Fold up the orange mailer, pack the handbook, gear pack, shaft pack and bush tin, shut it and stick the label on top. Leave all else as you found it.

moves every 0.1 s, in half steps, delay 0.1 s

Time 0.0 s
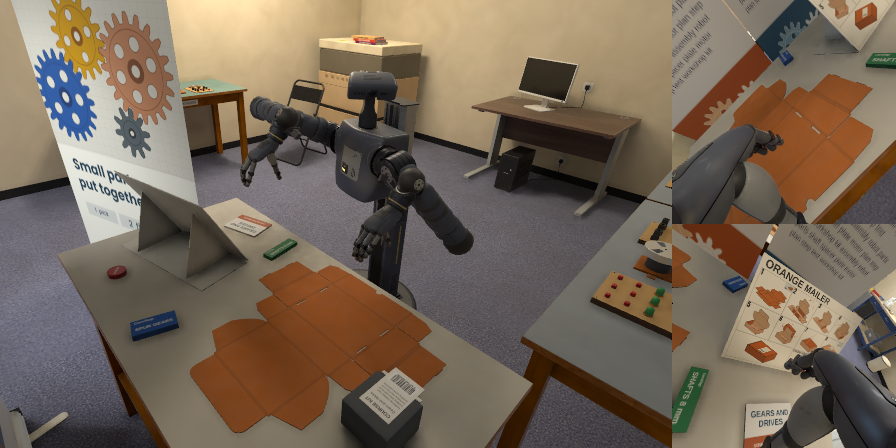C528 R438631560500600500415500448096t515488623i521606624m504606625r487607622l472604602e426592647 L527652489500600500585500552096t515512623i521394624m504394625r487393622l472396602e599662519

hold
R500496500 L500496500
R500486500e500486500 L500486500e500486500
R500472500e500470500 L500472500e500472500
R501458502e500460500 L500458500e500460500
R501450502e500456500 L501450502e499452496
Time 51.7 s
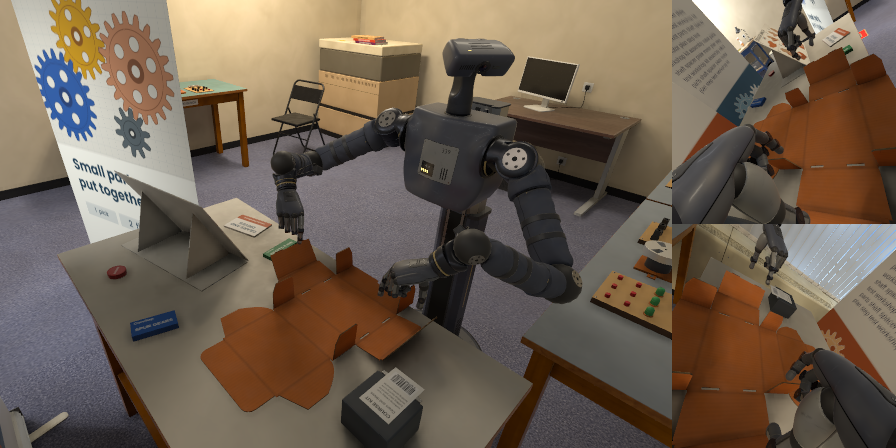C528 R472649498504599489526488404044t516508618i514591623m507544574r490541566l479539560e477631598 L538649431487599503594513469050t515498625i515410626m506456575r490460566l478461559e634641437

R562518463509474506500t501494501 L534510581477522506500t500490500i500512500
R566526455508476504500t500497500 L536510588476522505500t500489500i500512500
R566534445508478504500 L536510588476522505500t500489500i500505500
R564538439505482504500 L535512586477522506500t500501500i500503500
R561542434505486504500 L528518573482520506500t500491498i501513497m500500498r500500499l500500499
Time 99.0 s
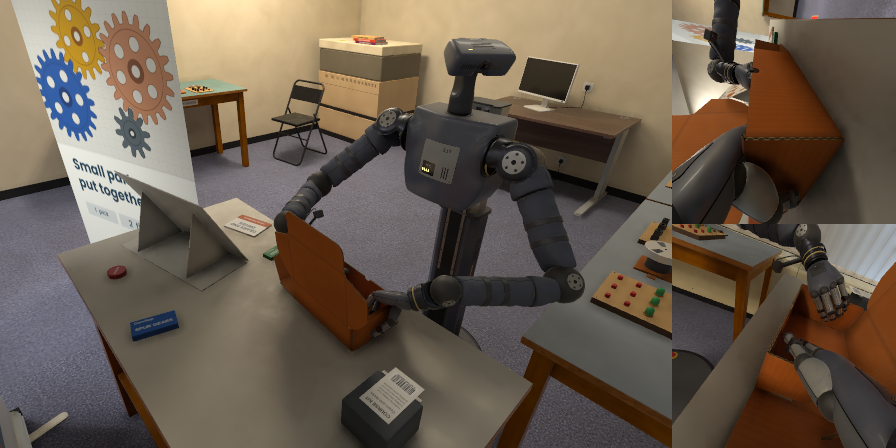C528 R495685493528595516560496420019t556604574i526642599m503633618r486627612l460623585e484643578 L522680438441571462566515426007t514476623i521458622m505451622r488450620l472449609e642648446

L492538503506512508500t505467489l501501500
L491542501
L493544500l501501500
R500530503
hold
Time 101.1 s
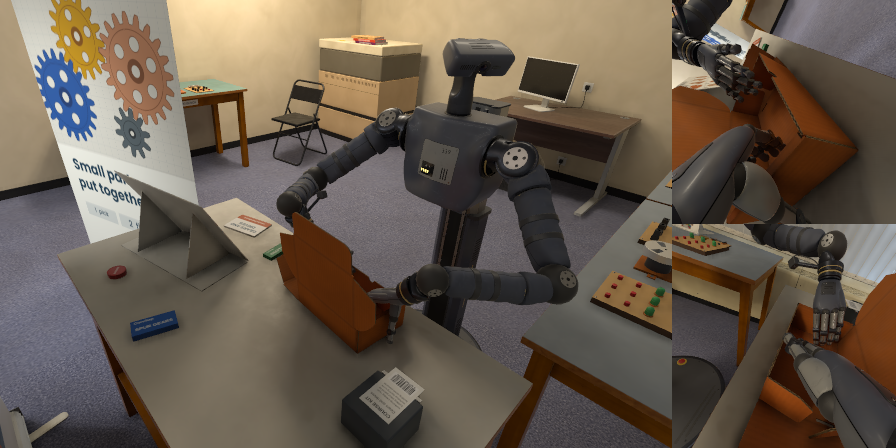C528 R498670496528594519560498420019t556604575i526642599m504633617r485629612l460623585e481639580 L526679439471593477564501423091t515509624i521403626m505404626r488403622l472405607e631641437

R502488496497500500500 L502496499504498492500t500497501
R496476501491502501500 L504496499509498481500l500499500
R477460512482504503500 L507498503512498472500
R456450522474506504500 L503498508513498471500
R444450528467508506500 L503502510513498473500l500498499
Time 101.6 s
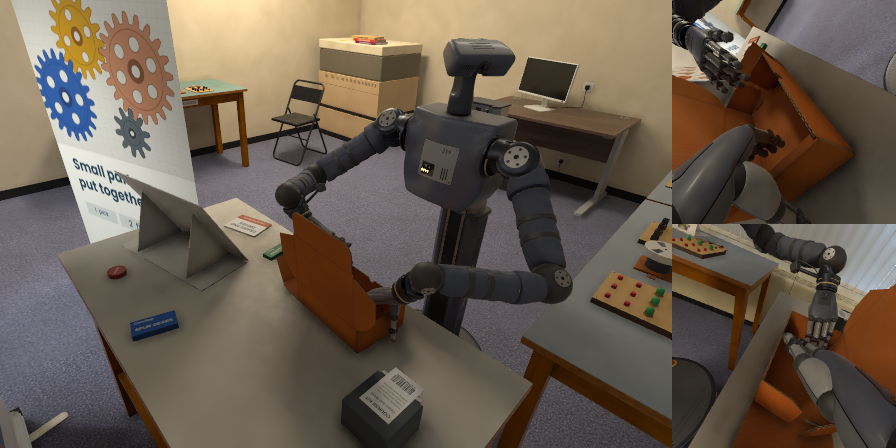C528 R495663496526596510559492420019t556604575i526642599m504633617r485629612l460623585e480637583 L527678439486598484565496424094t515507624i521399625m504399625r488398622l472401605e626639435

R438452530463510507500 L503506508510500480500
R438454530463510507500 L501510504
R444460525467508506500 L501514502
R457470519475506503500 L501518502
R472480513484504502500 L500518500
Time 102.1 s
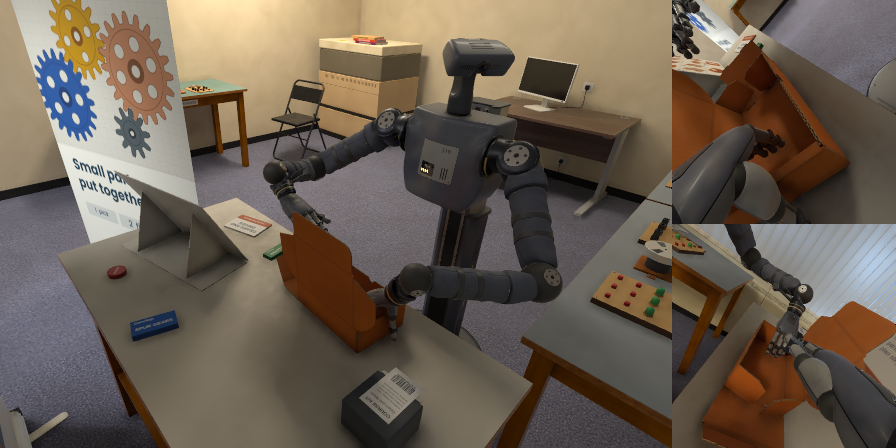C528 R479650503520595477554470421019t556604575i526642599m504633617r485629612l460623585e480635600 L528681441498599489565494424094t515507624i521399625m504399625r488398622l472399604e620638435

R486492505 L500518500
R496500501498500501500 L498516501502500496500
L497518502507500490500
L494520502509500486500
L491522504511500485500
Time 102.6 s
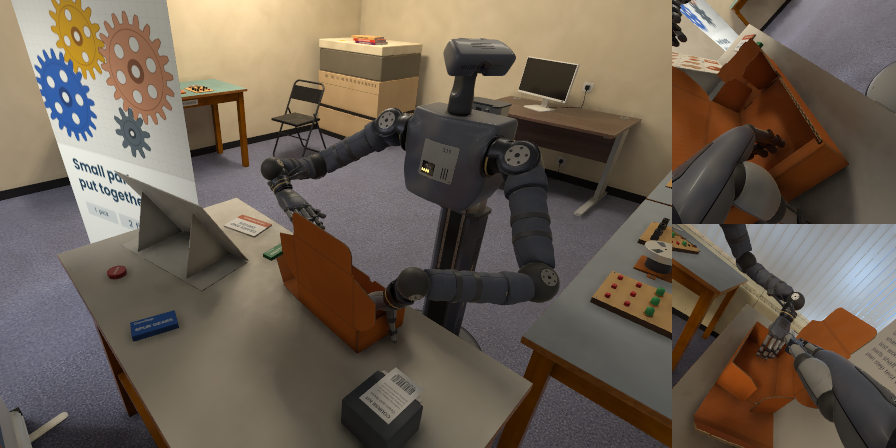C528 R477648504519594472553466422019t556604575i526642599m504633617r485629612l460623585e481635603 L528682441501600493565494424095t516509624i521399625m503399625r488398622l472399604e618639435

L492522506508500484500
Lt498498500
L500522503501502492500
Lt498498500m502499502
L501520502t498499500
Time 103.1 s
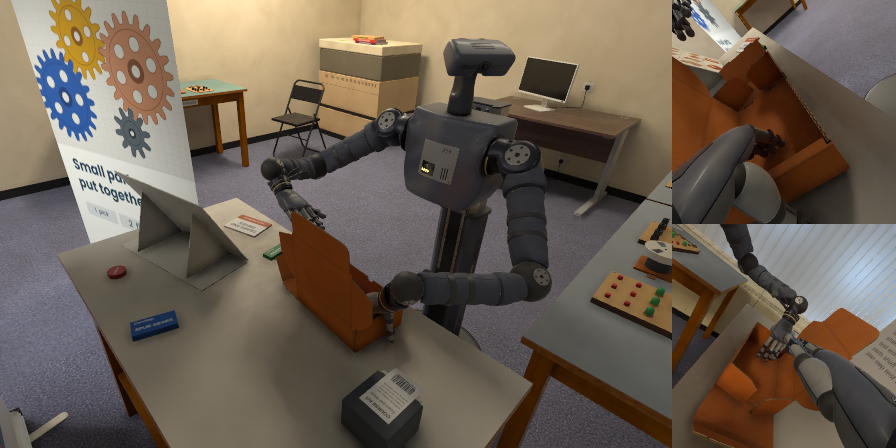C528 R476648504519594472553466422019t556604575i526642599m504633617r485629612l460623585e481635603 L527683442505600499565496424093t515507624i521399625m503400624r488398622l472399604e614639436

Rt502499501i499500500 Lt498499500
Rt516483511i498493508m500496502r500498501 Lm502497502
Rt519453531i497484515m500488505r501493504l501497503
Rt498423545i496474520m500480507r502488507l504493508 Lm502496502
Rt455406540i497473517m500478506r502486507l509487513
Rt443426521r502486506l510486513 Lt500500501m502495501
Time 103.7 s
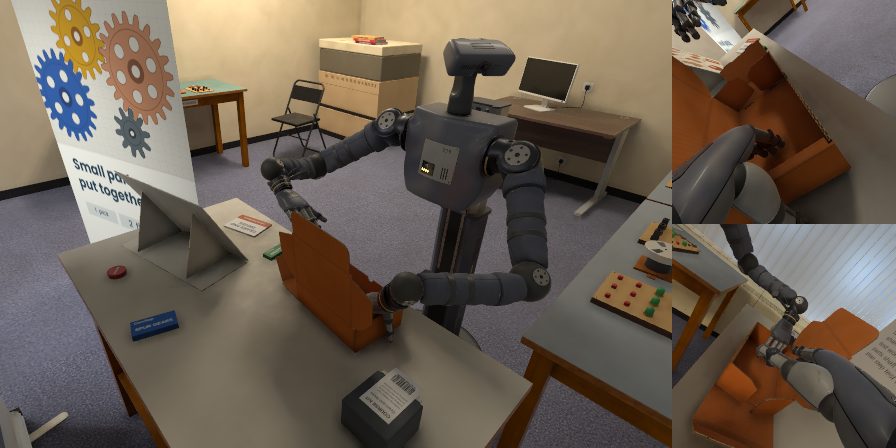C528 R476648504519594472553466422046t575563603i523625614m504622622r486623616l462620588e481635603 L526682442505600500565496424092t514507624i521399625m504401625r488398622l472399604e614639436

Ri499490504r501490503l506491508
Rt484482497r501494502 Lm501494501
Rt492494498l501497502 Lt501499500
hold
Rt497500500i500501500r500499500l501499501 Lm501494501
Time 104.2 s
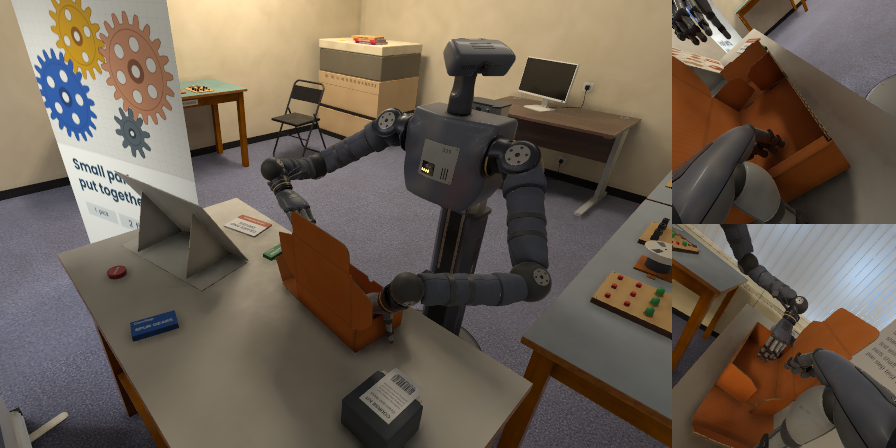C528 R476648504519594472553466422096t519488623i521606624m504607626r488608622l471606601e481635603 L527682442505600500565497424093t514508624i521399625m504400625r488398622l472399604e614639436

Rt518512503i501507497m500503499r500500499
Rt549541496i502516492m500513497r499508497l499504498
Rt559571478i504529481m500528491r497520491l495508494 Lm501493501
Rt535588458i505530478m500538482r496527486l491514488
Rt497578456i504523480m500528484r496529479l490515486 Lm501492501
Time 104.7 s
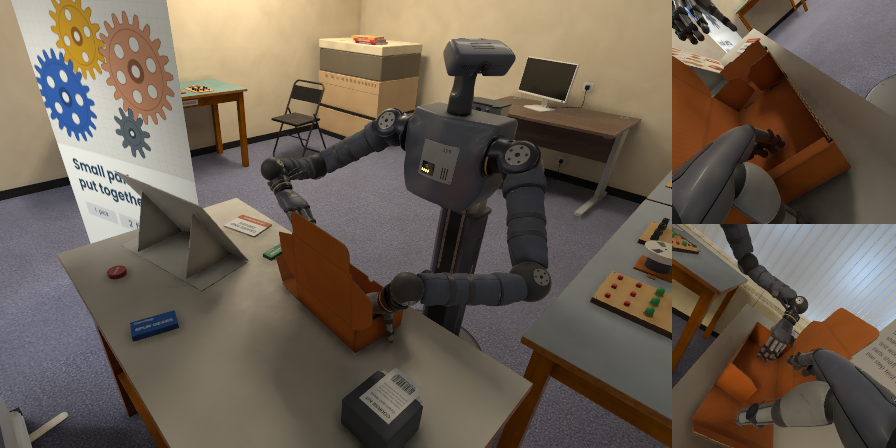C528 R476648504519594472553466422082t563523620i523620618m504621623r487616619l470606601e481635603 L527682442505600500565497424093t515507624i521399625m504400625r488398622l472399604e614639436

Rt481548471m500516488l493511489
Rt483520489i501505494m500506493r499507493 Lt501500500
Rt494501502i496491508m500493505r499499501 Lm501491501
Rt495486510i491463523m499453521r500476516l500492506
Rt487472512i491430524m500409504r504425515l506456514
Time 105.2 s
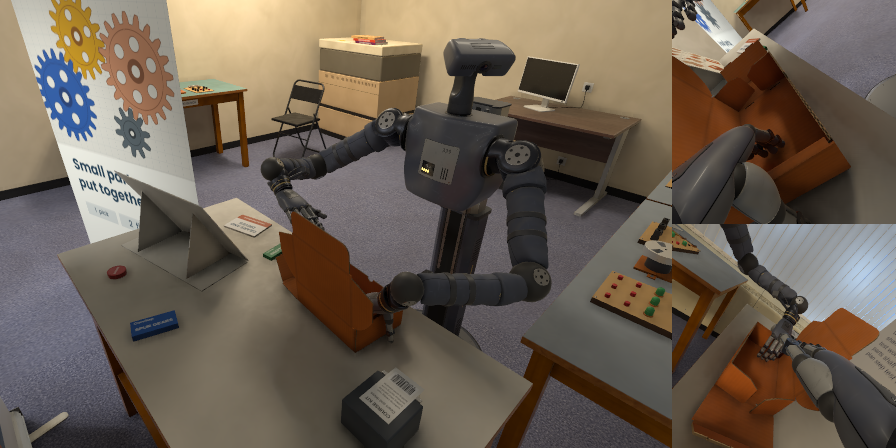C528 R476648504519594472553466422028t560600577i525637604m504649606r483643600l461618591e481635603 L527682442505600500565497424093t515507624i521399625m504400625r488398622l472399604e614639436

Rt475460506i495428513m502407466r507403479l514426492
Rt468458494i500448500m503442453r506427451l514433464 Lm501490500
Rt477470493i501477496r503471452l517468457
Rt487483496i500493498r501496478l507495476 Lt499500500
Rt493496497i500497499m500499494l501499492 Lt499499500
